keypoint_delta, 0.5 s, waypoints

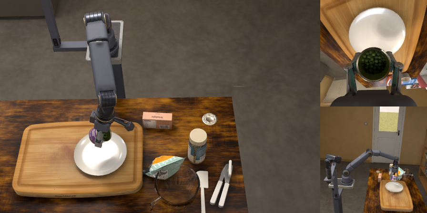R -234 1285 873, -21 98 4, -21 -1 -98, 62. Camera 1430, -1 79 62, 100 2 0

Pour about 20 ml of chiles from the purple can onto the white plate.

R489538488442482501453483510
